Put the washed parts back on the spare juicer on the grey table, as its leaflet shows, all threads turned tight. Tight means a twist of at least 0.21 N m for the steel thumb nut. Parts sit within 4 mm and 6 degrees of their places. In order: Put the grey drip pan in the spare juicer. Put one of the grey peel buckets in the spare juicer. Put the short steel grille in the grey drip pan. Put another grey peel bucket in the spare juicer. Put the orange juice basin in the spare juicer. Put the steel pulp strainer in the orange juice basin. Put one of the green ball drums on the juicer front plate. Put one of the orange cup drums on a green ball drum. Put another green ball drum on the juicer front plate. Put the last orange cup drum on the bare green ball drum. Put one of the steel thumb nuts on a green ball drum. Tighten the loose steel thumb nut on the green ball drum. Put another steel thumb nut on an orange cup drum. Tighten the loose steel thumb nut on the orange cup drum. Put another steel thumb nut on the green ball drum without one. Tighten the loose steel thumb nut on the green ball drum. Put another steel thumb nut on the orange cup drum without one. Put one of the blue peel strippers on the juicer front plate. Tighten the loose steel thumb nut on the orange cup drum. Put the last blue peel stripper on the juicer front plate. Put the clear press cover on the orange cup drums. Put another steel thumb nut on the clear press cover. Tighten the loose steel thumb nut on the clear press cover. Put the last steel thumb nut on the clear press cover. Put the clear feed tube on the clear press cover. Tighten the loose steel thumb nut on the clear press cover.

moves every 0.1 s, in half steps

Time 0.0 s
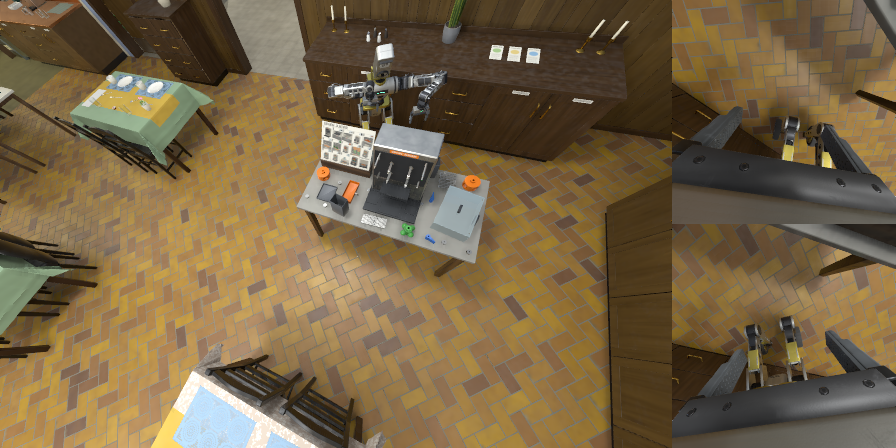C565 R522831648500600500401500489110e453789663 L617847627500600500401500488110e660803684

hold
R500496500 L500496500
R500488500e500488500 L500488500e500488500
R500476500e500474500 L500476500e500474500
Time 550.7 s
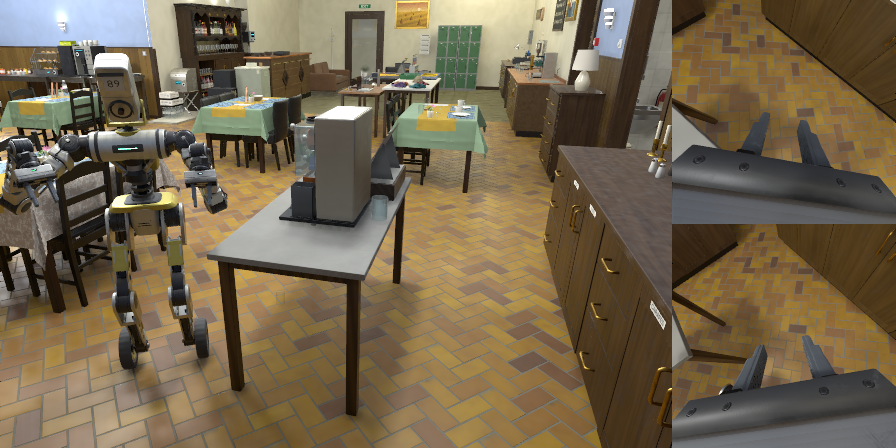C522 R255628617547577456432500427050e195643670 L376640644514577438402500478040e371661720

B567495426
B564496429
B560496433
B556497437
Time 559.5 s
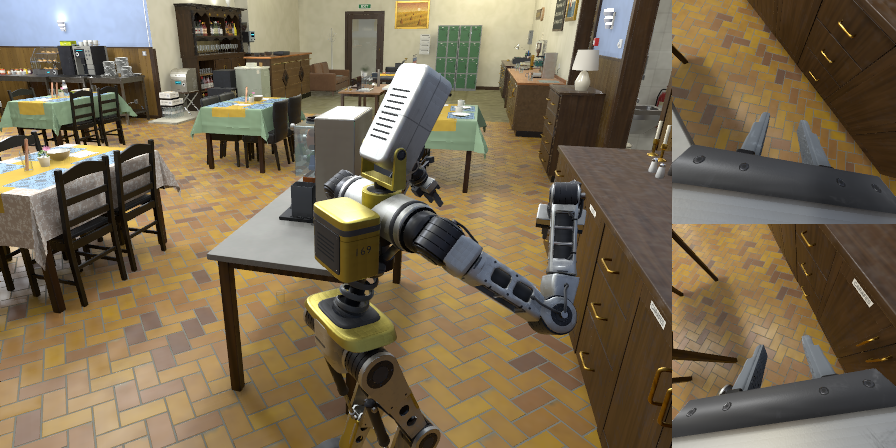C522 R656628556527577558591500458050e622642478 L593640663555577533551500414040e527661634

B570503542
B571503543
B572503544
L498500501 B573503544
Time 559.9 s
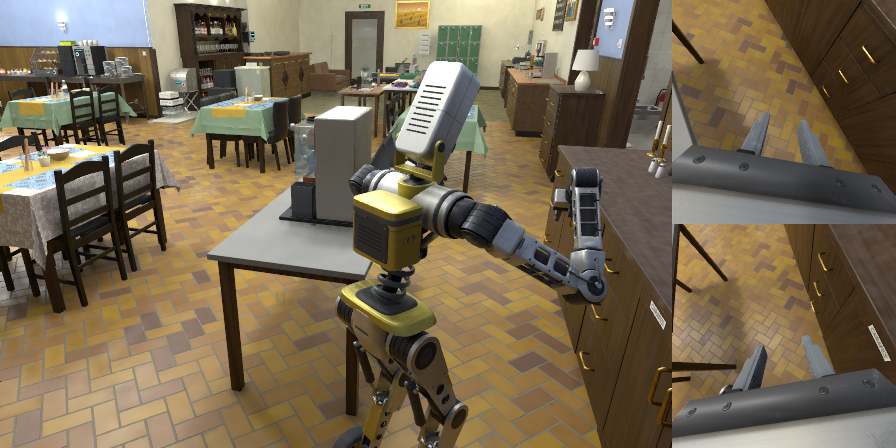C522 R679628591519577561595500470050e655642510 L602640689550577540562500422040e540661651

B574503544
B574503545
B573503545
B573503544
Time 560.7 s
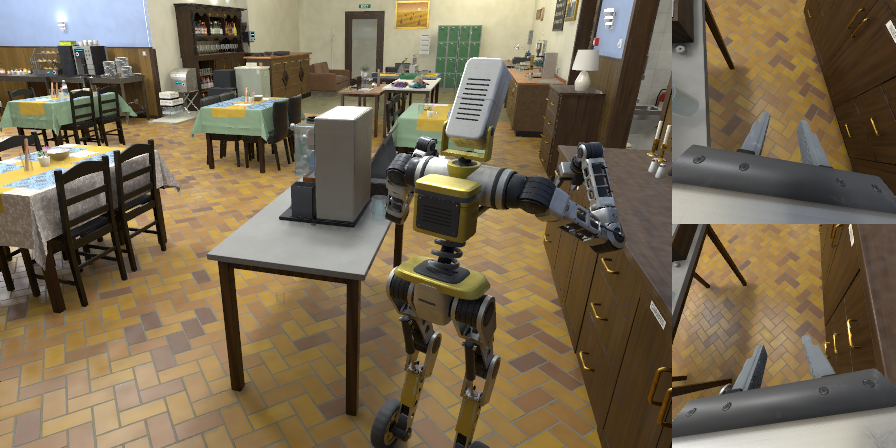C522 R709628670502577564600500497050e708642586 L609640744538577552581500441040e560661691

B567502540
B565503539
B563503538
B560502536
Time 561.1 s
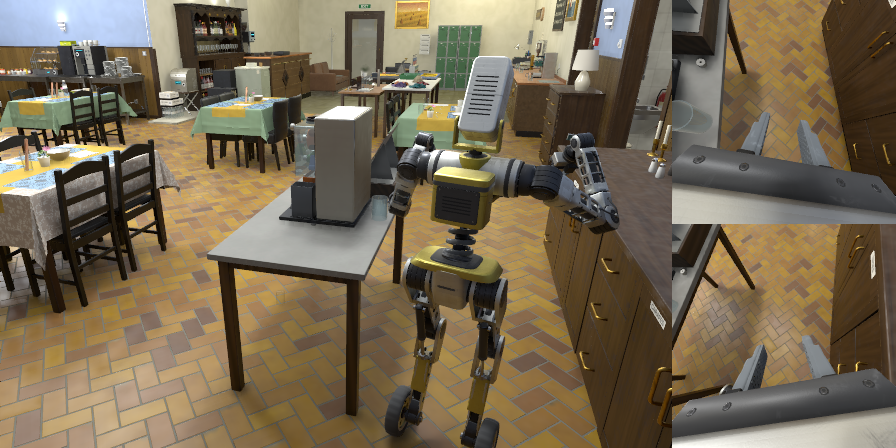C522 R716628708495577564600500509050e725642624 L607640769531577556587500451040e565661711

L500500500 B557501534
B554501533
B551502531
B547502528
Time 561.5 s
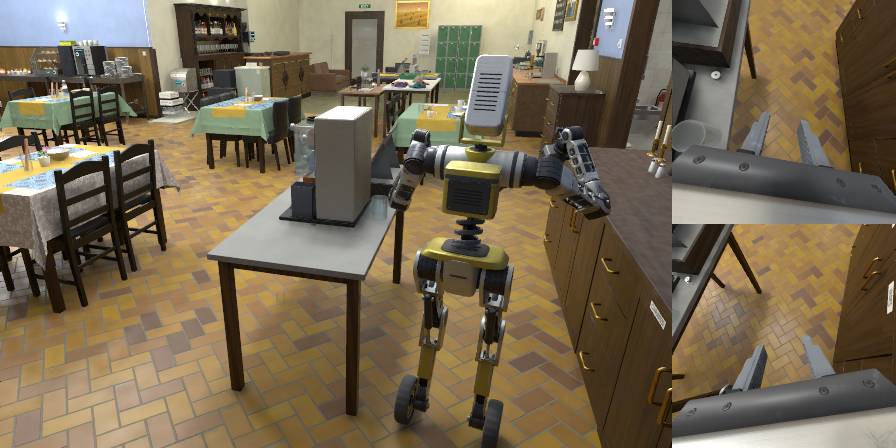C522 R718628739488577563598500519050e736642657 L604640789526577559592500460040e567661727

B543501526
B539500524
B536500522
B532501519
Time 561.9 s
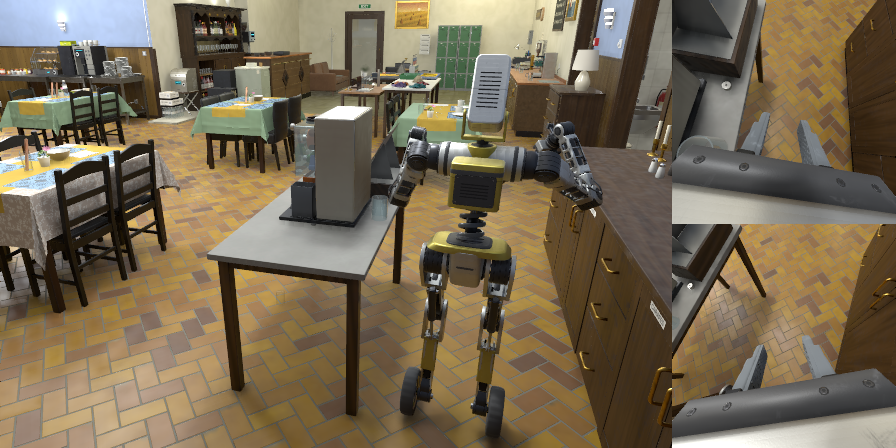C522 R718628761484577562597500526050e741642683 L600640803521577560594500467040e568661740

L500500500 B527501516
R501498497 L502500499 B522500513
L502498499 B518500511
B514500508
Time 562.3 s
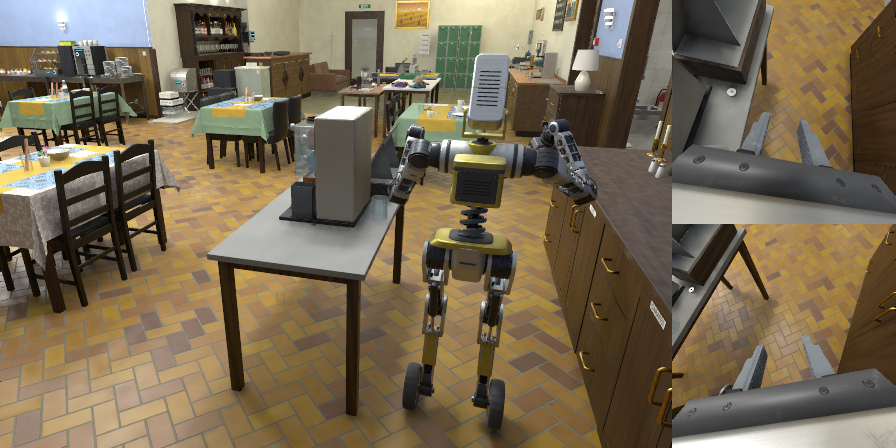C522 R717628773481577562596500529050e744642697 L598640811519577561596500470040e568661747

B509500506
hold
hold
L490514510497496499517e482498495
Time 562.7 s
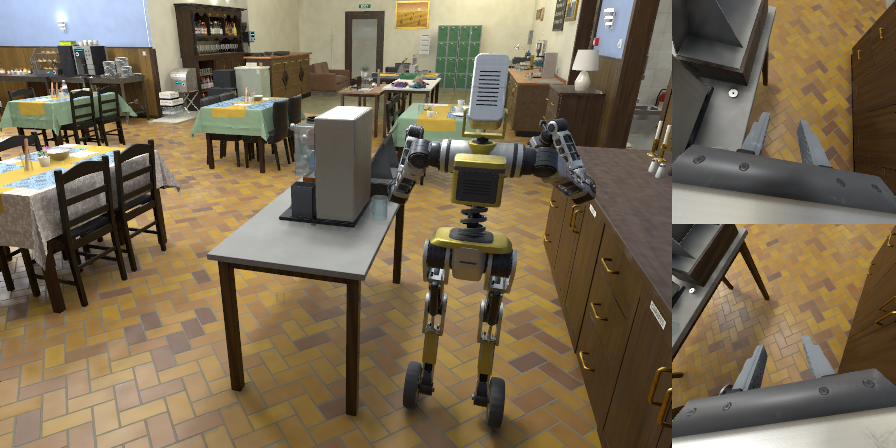C522 R716627775481577561595500530050e744642700 L597640812518577561596500472040e568661749

L478534525493490500500e466498492
L462556540487484499500e470500489
L450570551484478499500
L443580558484474499500
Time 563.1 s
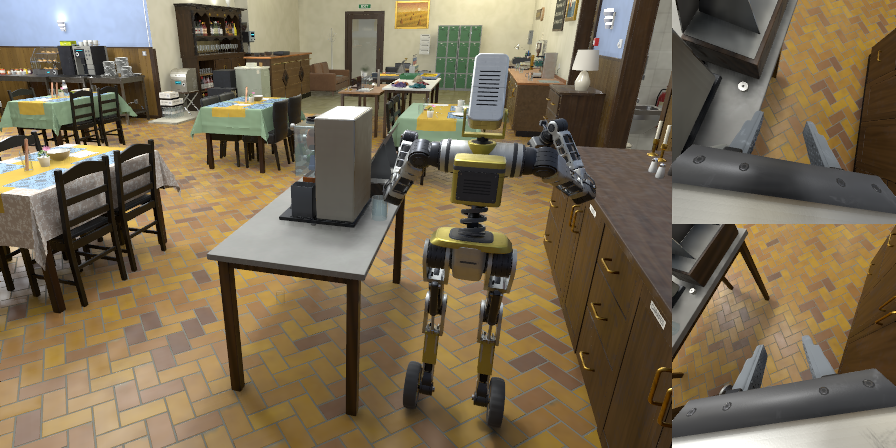C522 R716628775481577561595500530050e744642700 L588654822511583555599497485057e562661747

L441584560483474500500
L441582560484474501500
L441580560486472500500
L441582560487472502500
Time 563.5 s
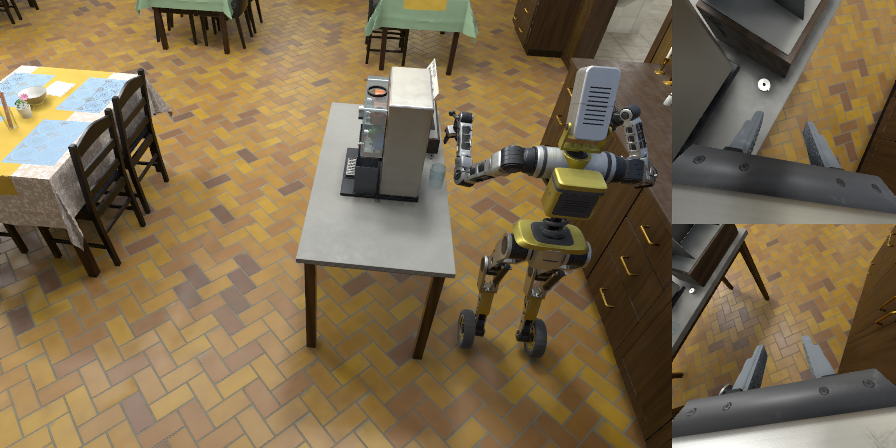C544 R802793719471577558589500545050e841808650 L653838756493589545598496522057e654825668

L434582549487472500500
L440580546487474502500
L450576544490478502500
L464572537494486501500
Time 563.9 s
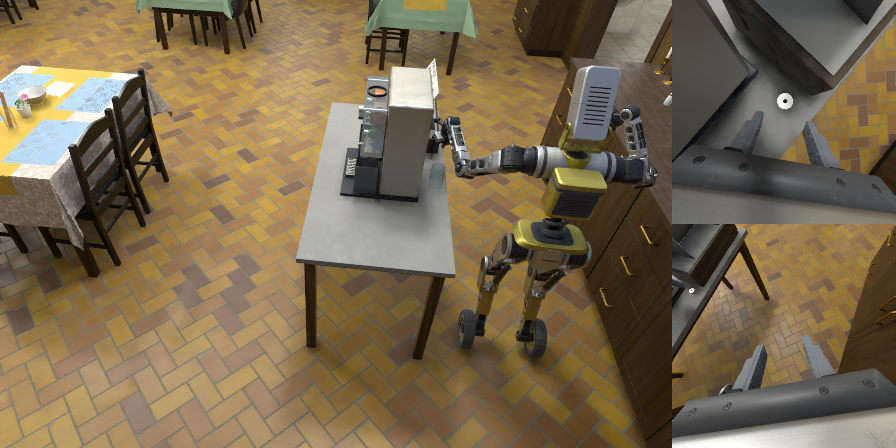C544 R802793719471577558589500545050e841808650 L640855766486593535592500539057e655820676

L480566527
L489550519
L495532513
L499514507
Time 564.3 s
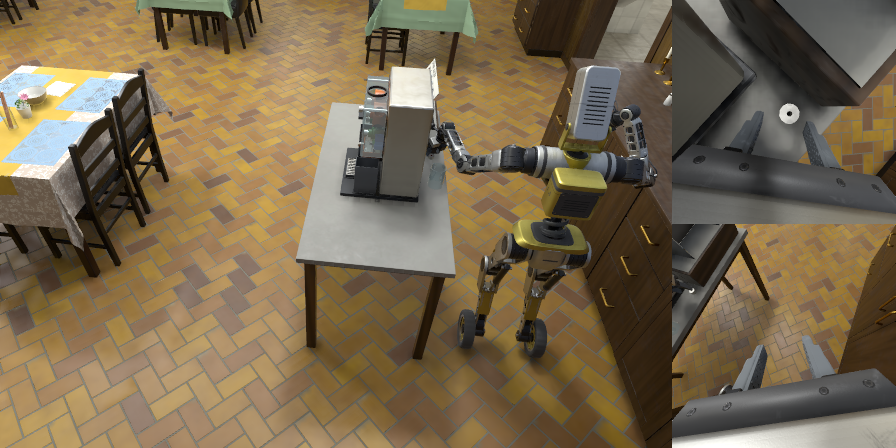C544 R802793719471577558589500545050e841808650 L638865769485593534592500540057e657817679

hold
hold
hold
L504506503
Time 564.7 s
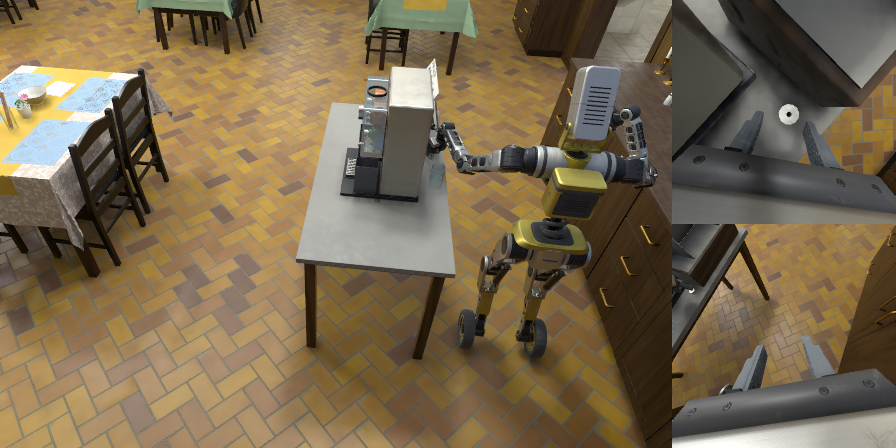C544 R802793719471577558589500545050e841808650 L638865770485593534592500540057e657817679

L506510504
L506518508
L505526511
L501530511
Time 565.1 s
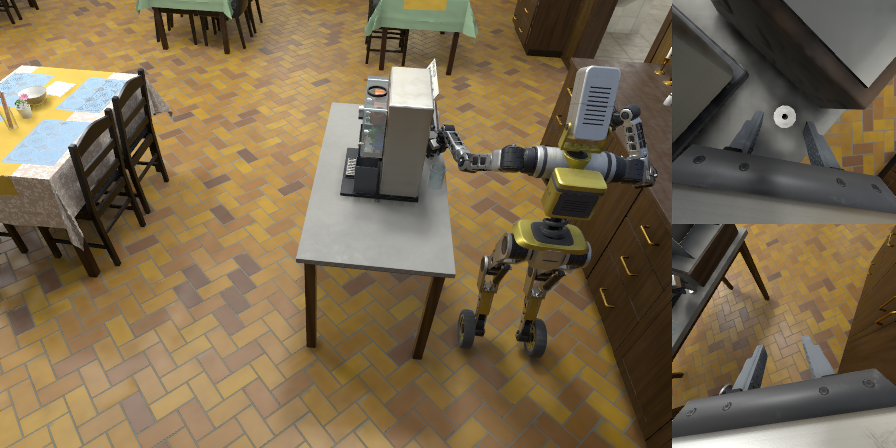C544 R802793719471577558589500545050e841808650 L639870771486593534592500540057e659815681

L496528511
L496520506
L499512503
hold
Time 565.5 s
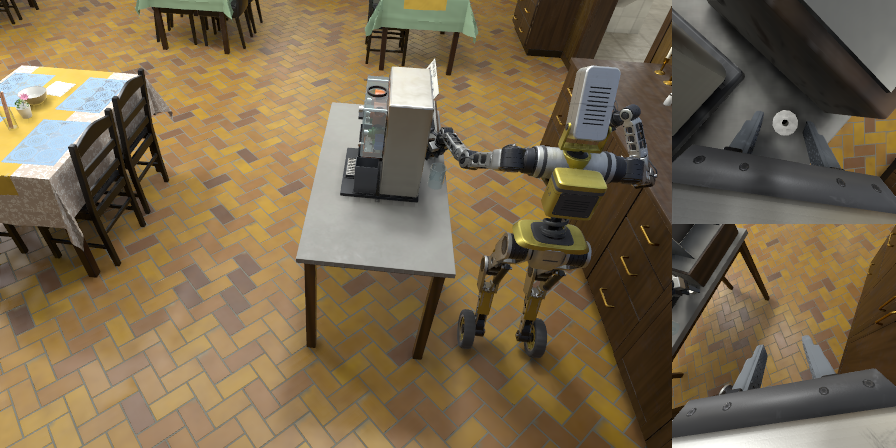C544 R802793719471577558589500545050e841808650 L639874772485593534592500540057e660813683

hold
L501500502500498500460
L500500500500498500460
L500500500500500500460
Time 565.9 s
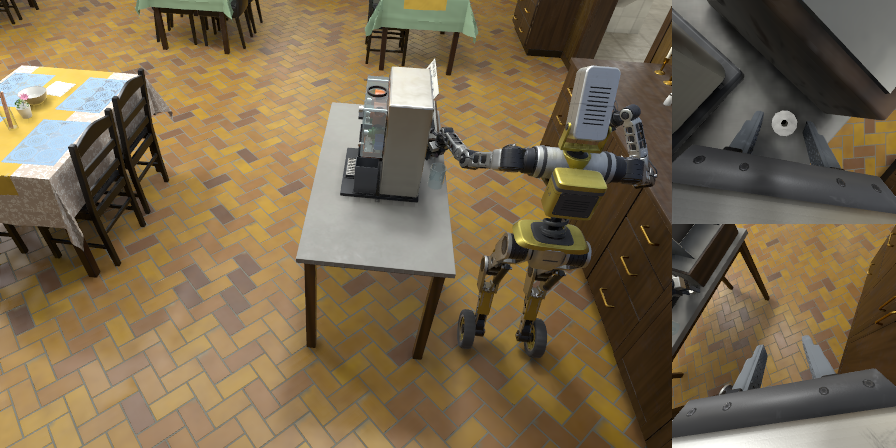C544 R802793719471577558589500545050e841808650 L639874773485593534591500540057e660813684

hold
hold
L500500500500500500461
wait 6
L499498503
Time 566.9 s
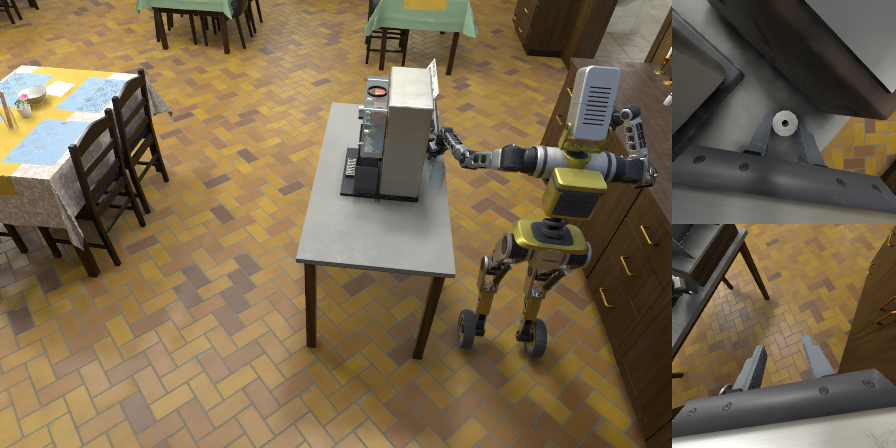C544 R802793719471577558589500545050e841808650 L639874773485593534592500540031e660813684

hold
hold
hold
L500488500
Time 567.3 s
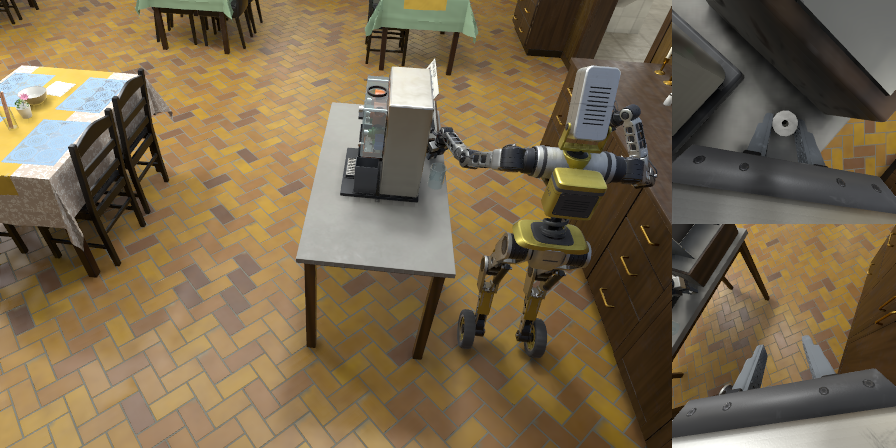C544 R802793719471577558589500545050e841808650 L638874773485593534592500540031e660812684

L500474500
L500450500502500499500
L505426497504500500500
L519418493514498498500
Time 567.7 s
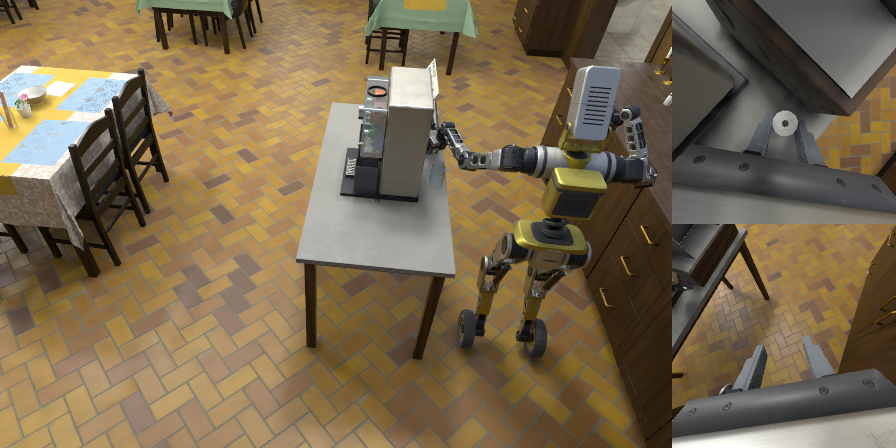C544 R802793719471577558589500545050e841808650 L639863773485592536592499540031e658814682

L532418489526496494500
L548422484536496492500
L561422480545496488500
L570418476550496485500
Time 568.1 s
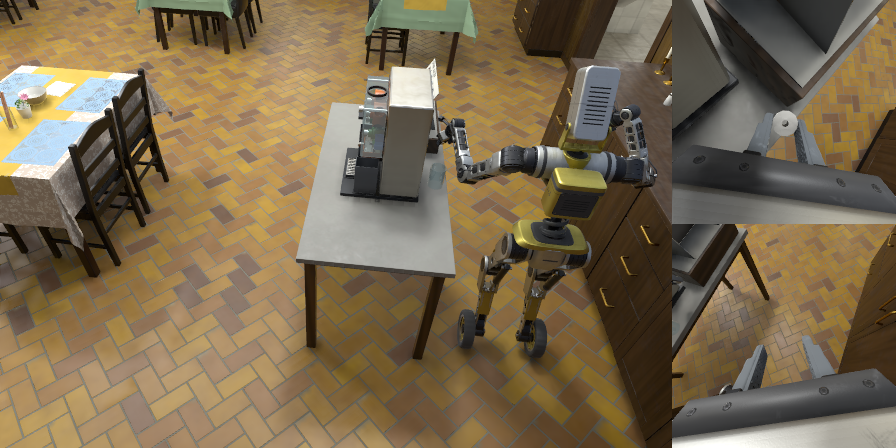C544 R802793719471577558589500545050e841808650 L649845769489580558590483540031e658826670

L577412470556496482500
L580406469559496481500
L580404469560498478500
L579402467560502478500
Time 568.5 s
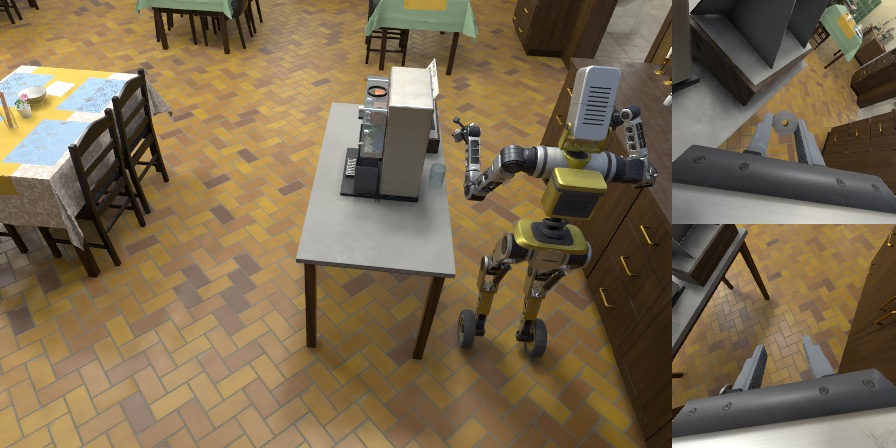C544 R802793719471577558589500545050e841808650 L666825763497549587584455529031e667838655

L577402461560504476500
L574404452560504476500
L569406441559508474500
L566408433559510474500
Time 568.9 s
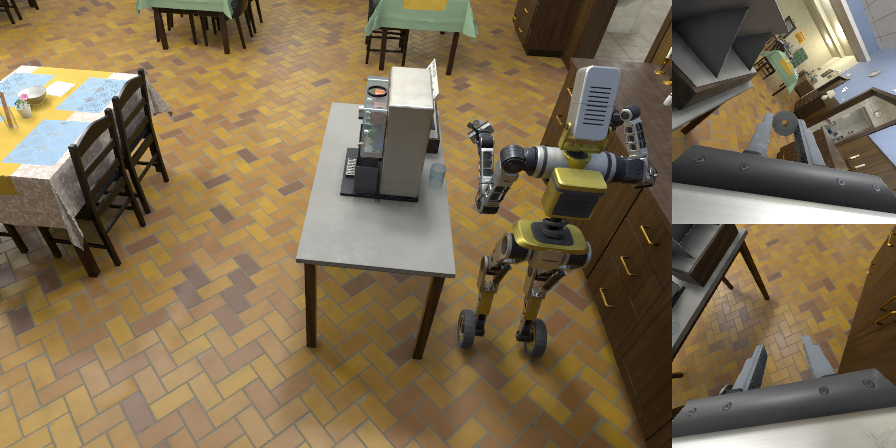C544 R802793719471577558589500545050e841808650 L682804752506507600575433500031e679844639

L562410431559512474500
L556420436551512478500
L540440450539510484500
L527462467526508490500
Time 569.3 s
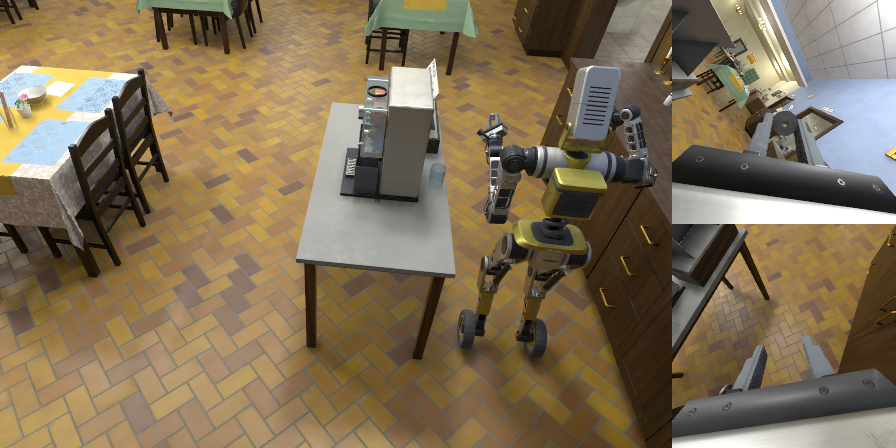C544 R802793719471577558589500545050e841808650 L694787738511468594562428468031e685845627

L513482485
hold
hold
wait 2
B500500501
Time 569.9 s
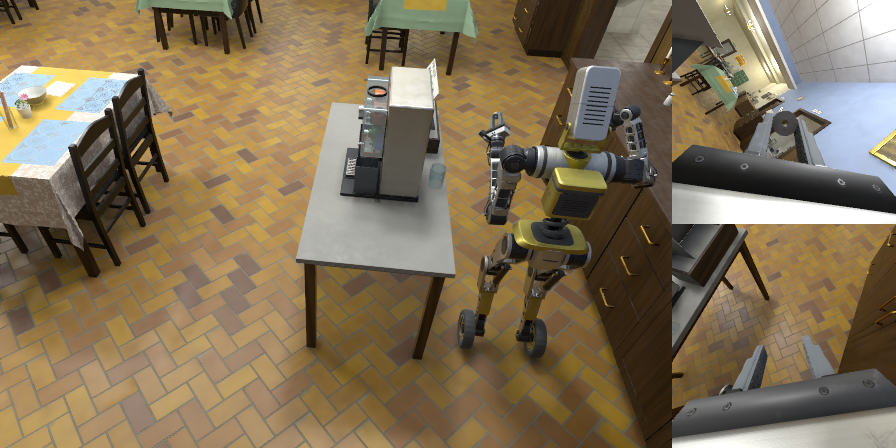C544 R802793719471577558589500545050e841808650 L696785736513464592560428464031e684845625

B499500506
B497500512
L500500500502500499500 B495500519
B492500526
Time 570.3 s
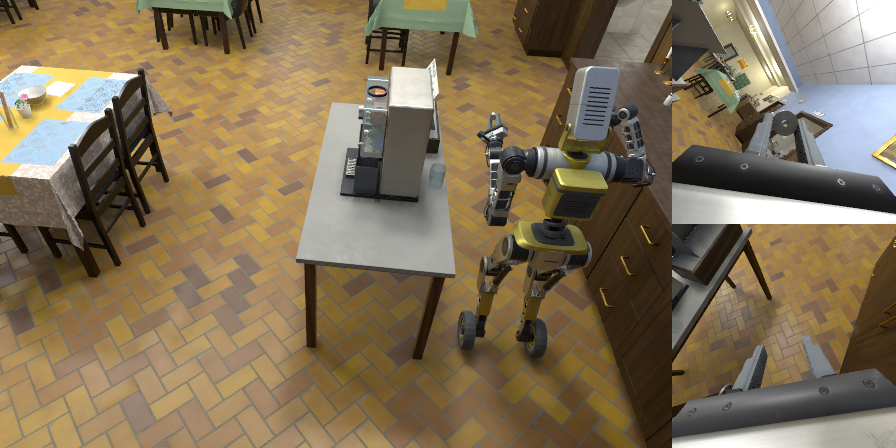C544 R798793721469577557588500548050e839808653 L691785734509463592561429465031e683845623

R498500501 L498500501 B490500533
B488499539
L497498499 B487499545
B485499551
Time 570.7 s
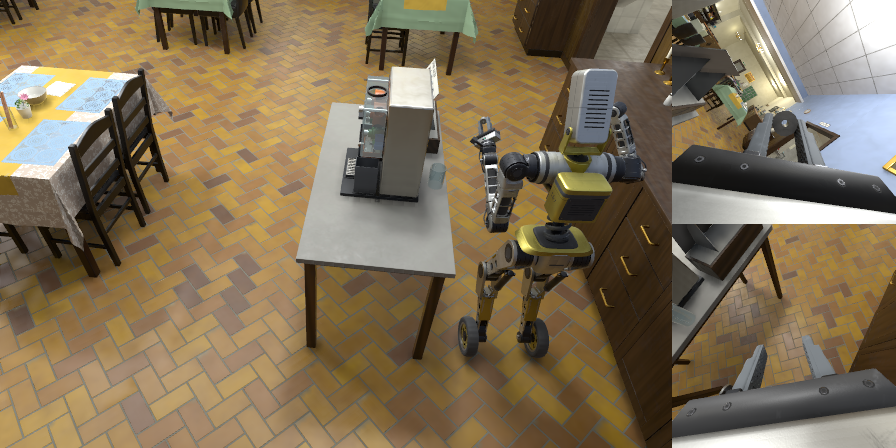C544 R783793722463577553582500558050e832808660 L676785723498463593564429473031e681845612

L499500498 B484499557
B482499562
B481499566
B480499570
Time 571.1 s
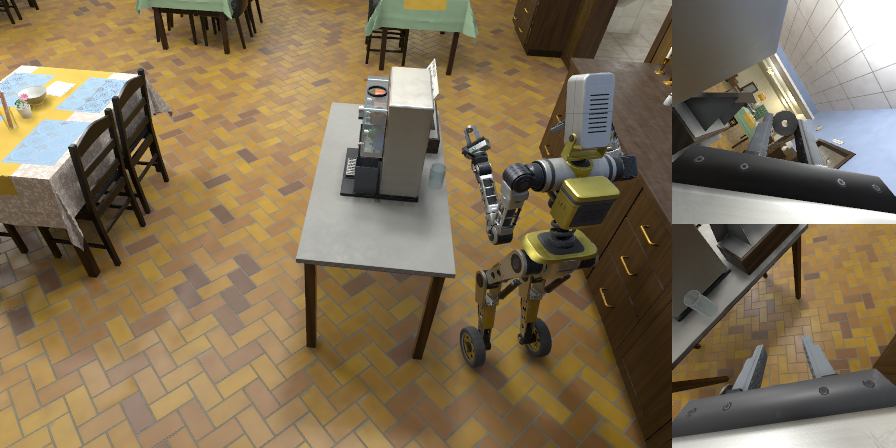C544 R760793722454577545569500572050e820808670 L654785702481463591568429485031e680845594

R497500499 B479499573
B478499576
R500498500 L499500498500498500500 B477498579
B476498581
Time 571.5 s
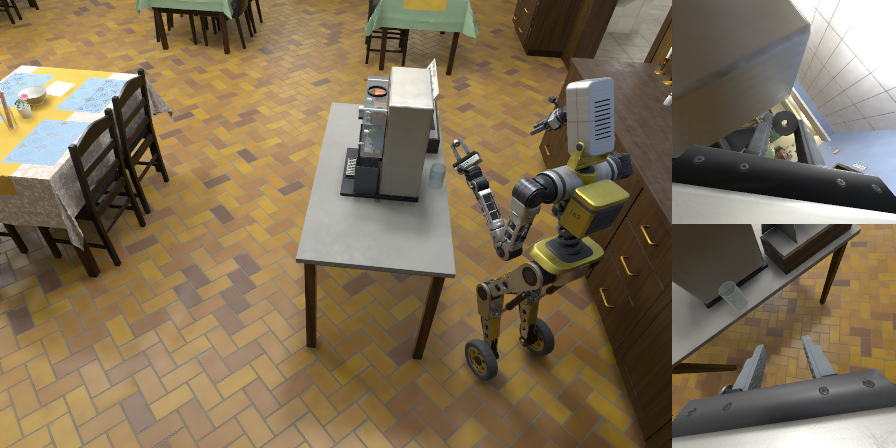C544 R732793715445577533551500586050e803808678 L634785671460463584570429502031e685845572

L500498500 B476498582
B476498583
B476498583
B476498582
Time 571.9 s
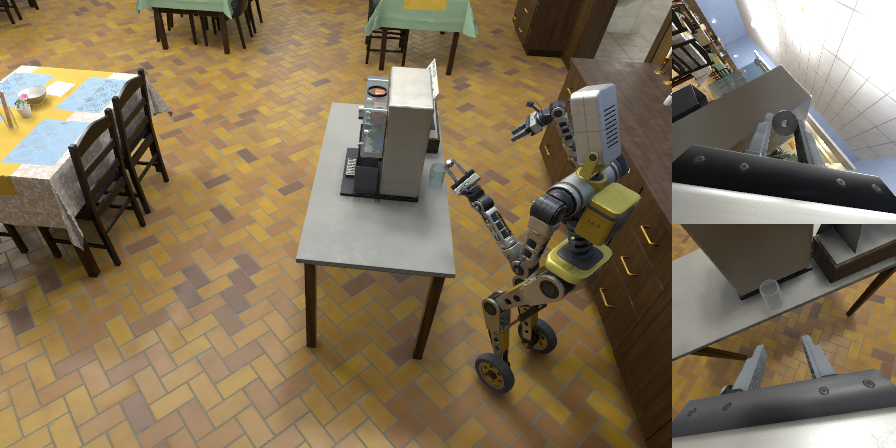C544 R704793701438577518527500596050e782808683 L620785633440463571567429520031e695845550

B477498581
B477499579
B478499577
B479499574
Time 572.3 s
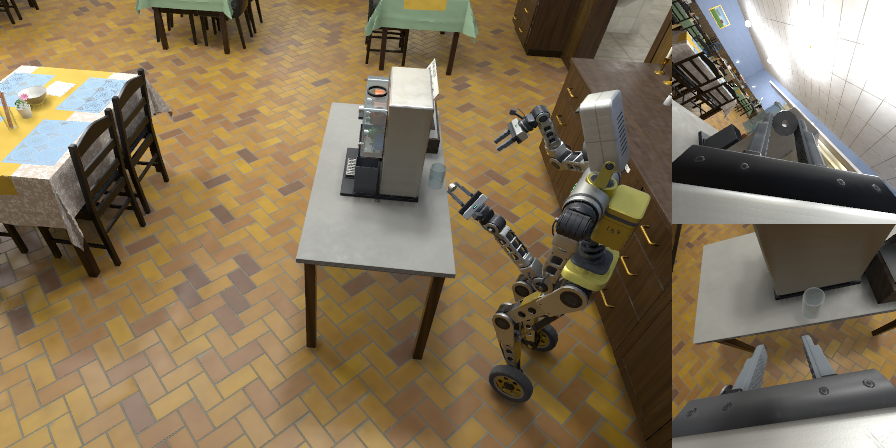C544 R682793680436577502503500600050e762808682 L617785594425463554560429535031e710845532

B480498570
B480498566
L501500502 B482499562
B484500557
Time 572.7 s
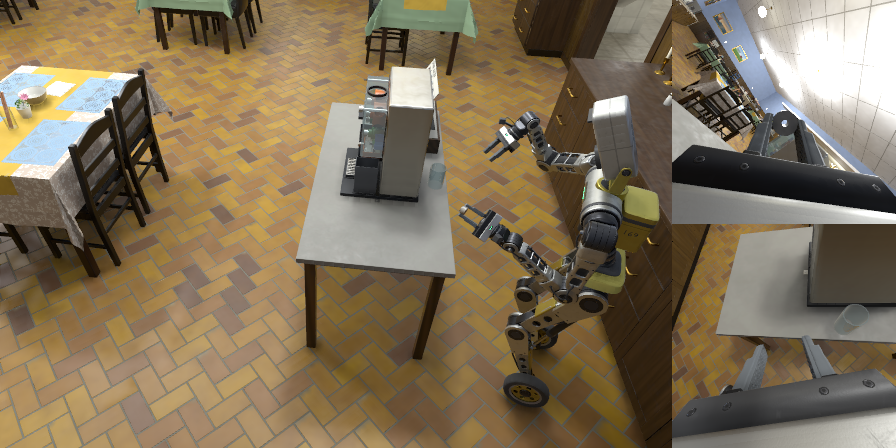C544 R668793660437577489482500598050e745808678 L622785562415463537552429547031e725845521

B485500551
B486499546
R503500501 L501498502 B488499540
B491500533
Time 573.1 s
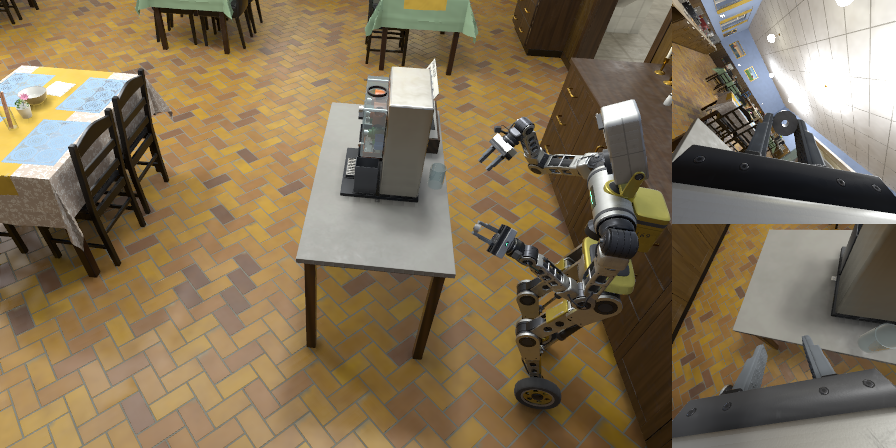C544 R660793643439577480468500595050e734808673 L629785541410463525544429554031e737845514

B493500526
B494500520
R501500502 B496500513
R502500504 L499500503500502500500
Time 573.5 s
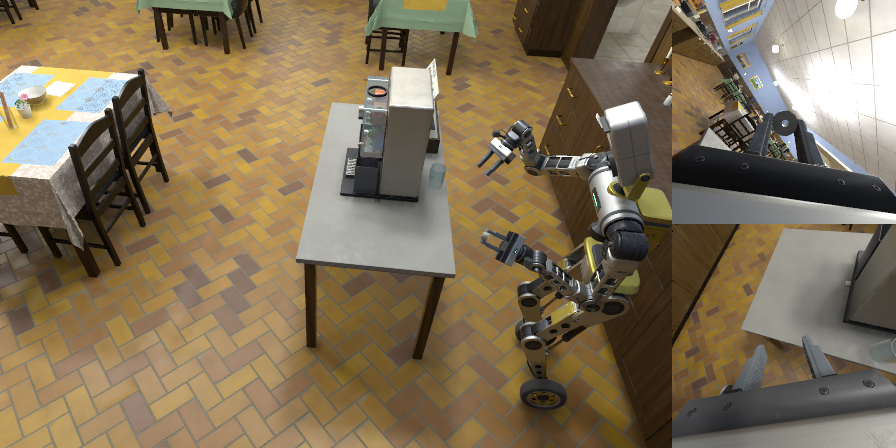C544 R658793636440577476462500593050e730808670 L633785532409463519541429557031e743845512

hold
hold
hold
hold
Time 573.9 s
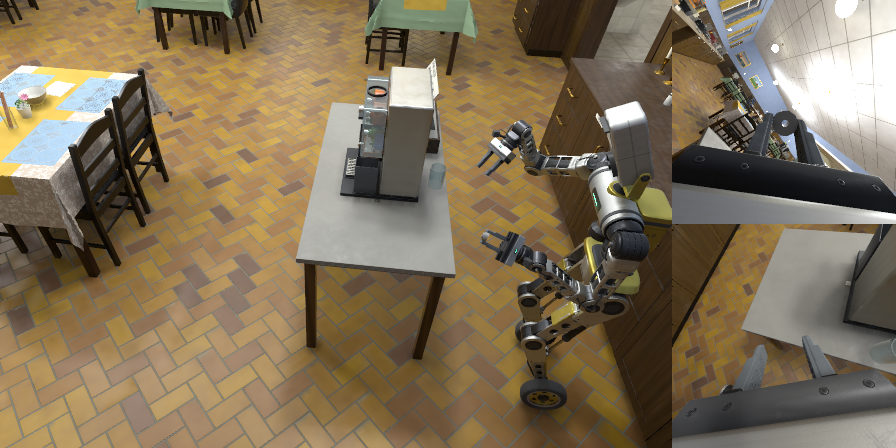C544 R658793636440577476462500593050e730808670 L633785532409463520541428556031e742845512

R501510517501506502540e523498516
R502524537503514505540e549498530
R502540561502522508540
R504552580503530512500
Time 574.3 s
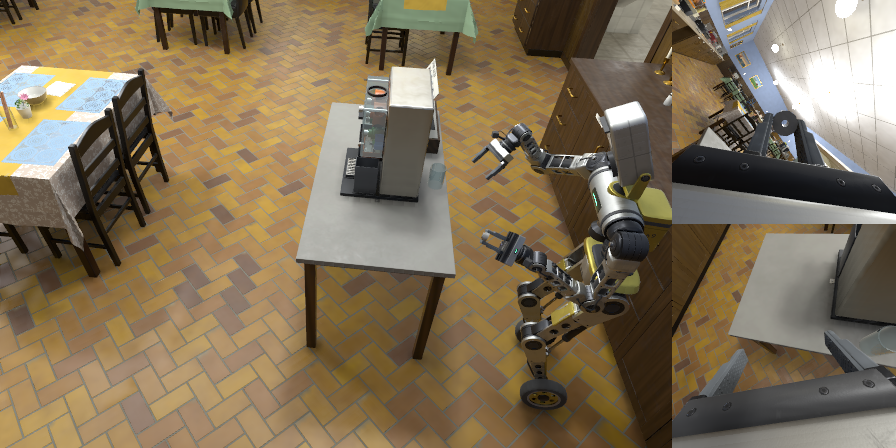C544 R658800646434574485475497597108e739809674 L633785532409463520541429556031e742845511

R505560590504534514500
R506560592502534514500
R506560592501532517500
R504560593503532516500
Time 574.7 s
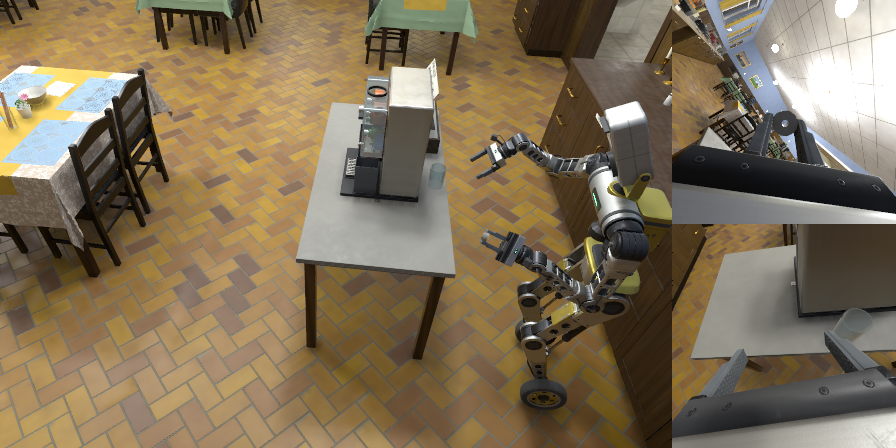C544 R659813667425566504500494600108e758816675 L633785532409463520541429556031e742845511

R504560593501534517500
R506558592500532520500
R508558591500532520500
R508560591500532520500
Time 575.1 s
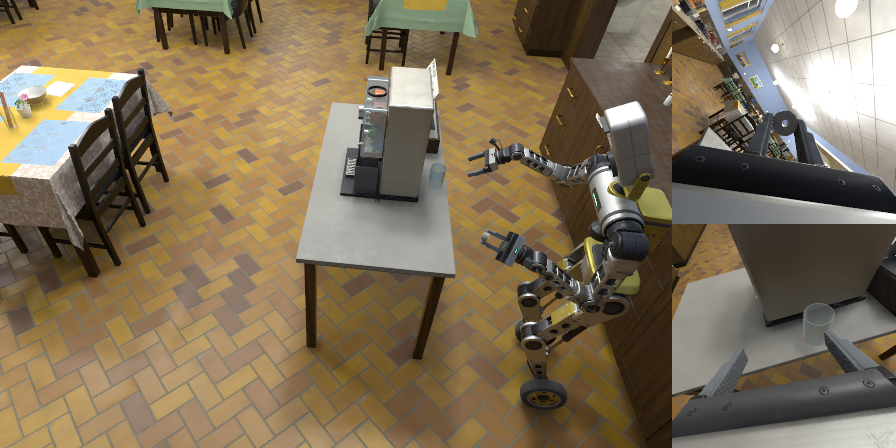C544 R661826687420555523525496597108e770823668 L633785532409463520541429556031e742845511

R505560590501530522500
R503558585501528522500
R490552569501520515500
R477544550501512511500
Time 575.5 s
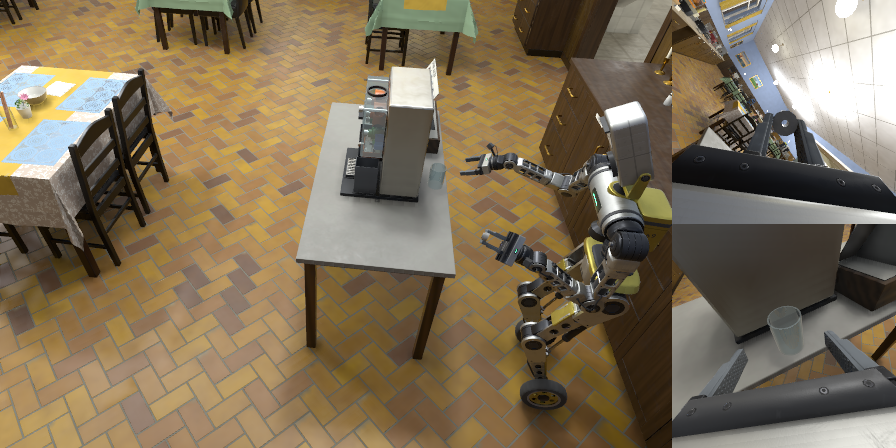C544 R660838704418543538542499591108e772830660 L633785532409463520541429556031e742845512

R474532530
R477520513
R486508504500502500500
hold
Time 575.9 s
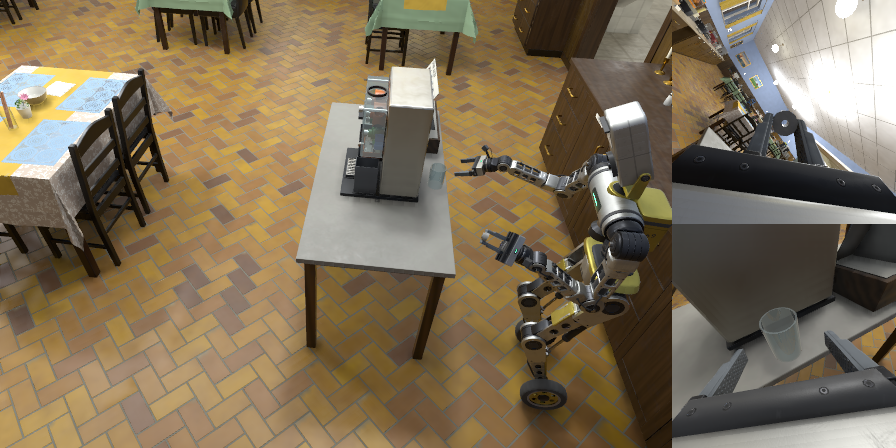C544 R656842707418542540544500590108e767831659 L633785532409463520541428556031e742845512

R497500499
hold
hold
R496502500
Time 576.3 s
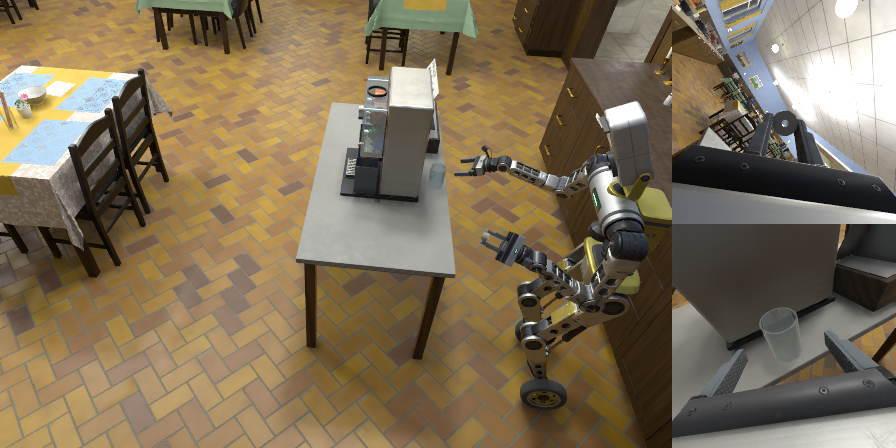C544 R656842707419542540544500590108e767831659 L633785532409463520541428556031e742845512

R491506500
R483510501
R477510502
R475514503
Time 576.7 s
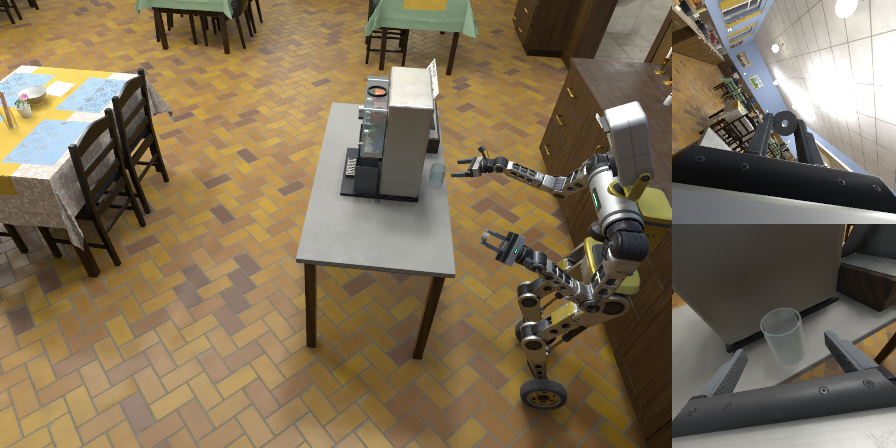C544 R652844708418542540544500590108e763831659 L633785532409463520541429556031e742845512

R473516504
R470518507
R468522511
R467524515
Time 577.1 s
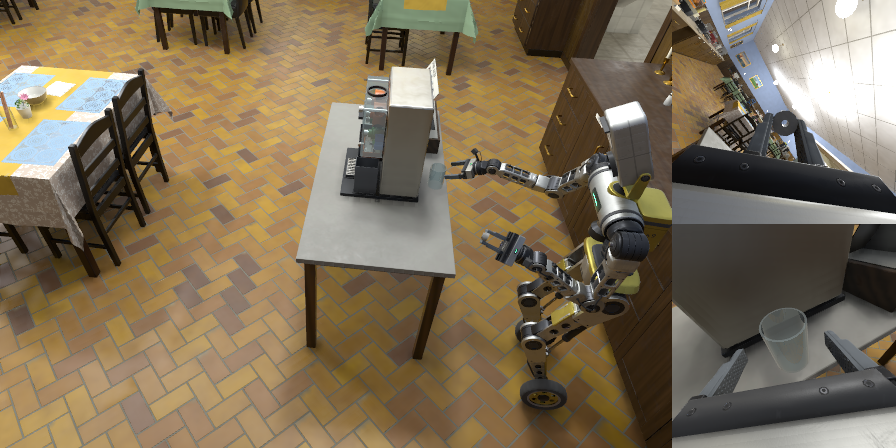C544 R645849710419542540544500590108e756831659 L633785532409463520541429556031e742845512

R468524517
R468524517
R469524515
R475520512
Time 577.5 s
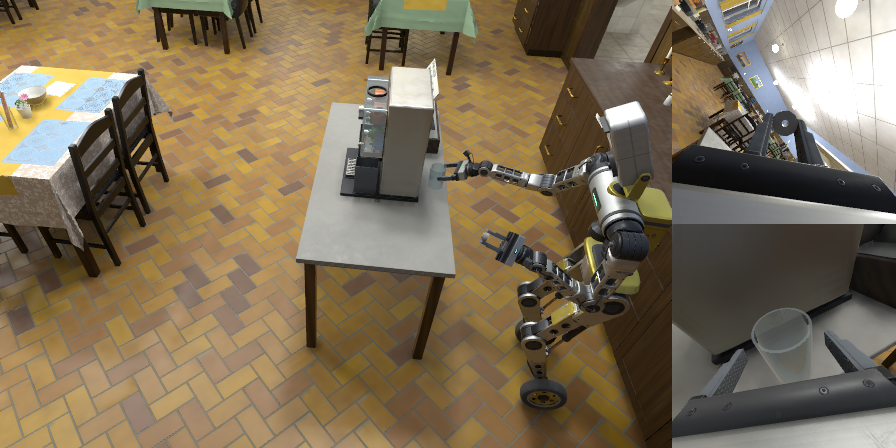C544 R638854713418542540544500590108e748828660 L633785532409463520541428556031e742845512

R478516510
R480514509
R480514509
R482514509
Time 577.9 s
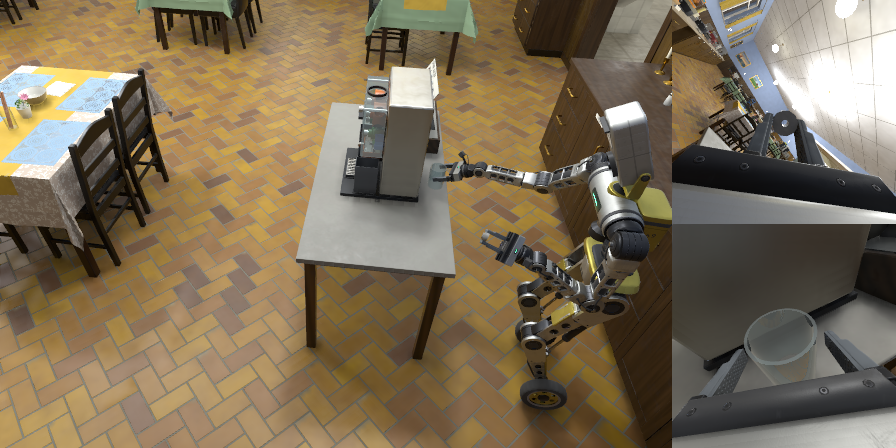C544 R633857716418542540544500590108e742826660 L633785532409463520541428556031e742845512

R484514508
R487510506
R492506506
hold
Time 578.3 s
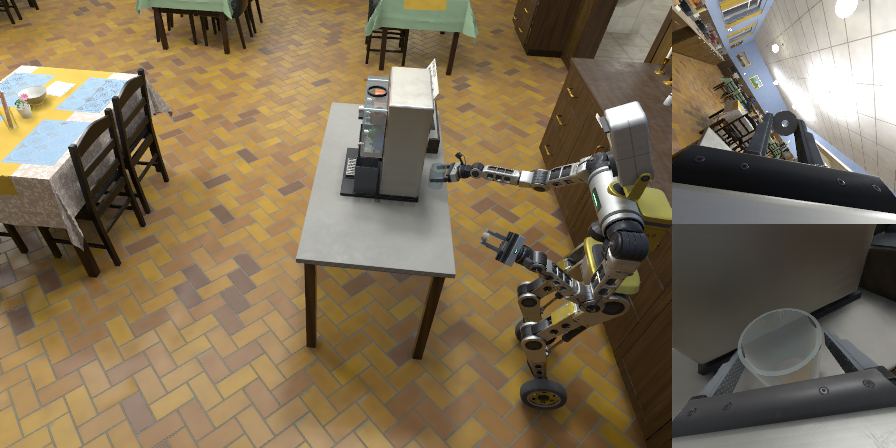C544 R631859717419542540544500590108e738823661 L633785532409463520541428556031e742845512

hold
hold
R500500500498500501460
R500500500500500500460
R500500500500500500460
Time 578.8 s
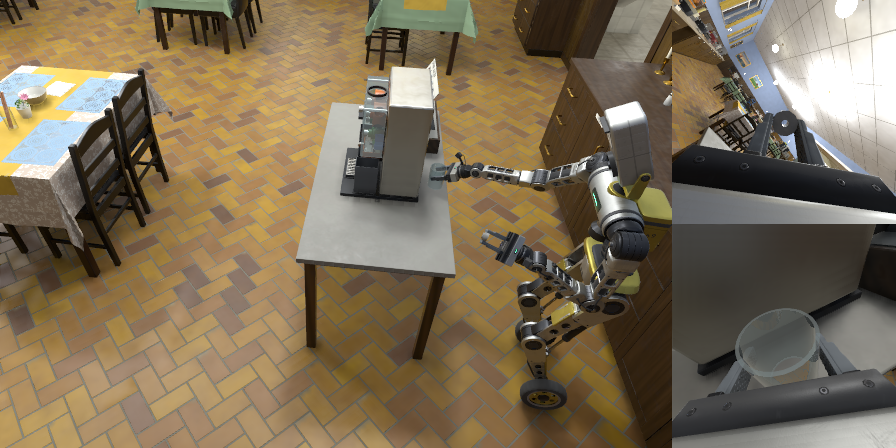C544 R631859717418542540544500590079e738823661 L633785532409463520541429556031e742845512

R500500500500500500490
R500500500500500500490
R500500500500500500490
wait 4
R500488500
R500474500
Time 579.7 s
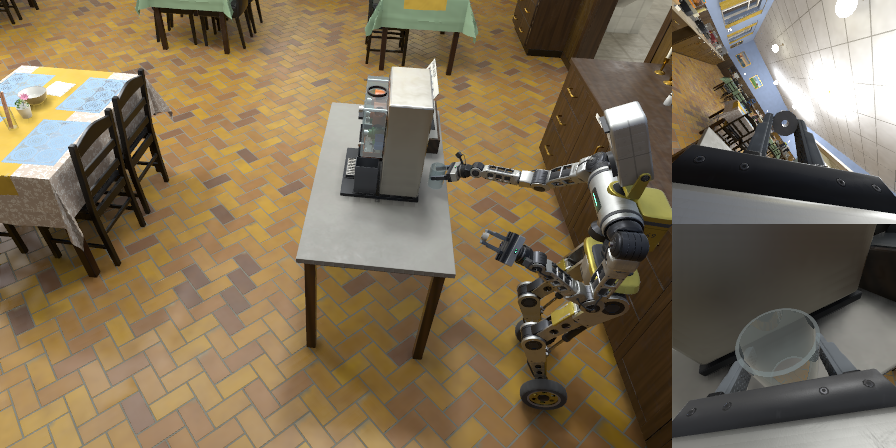C544 R631858717418542540544500590079e738823661 L633785532409463520541429556031e742845512

R502446499500502500500
R507424497500504500500
R525414488499512498500
R546412480498522496500
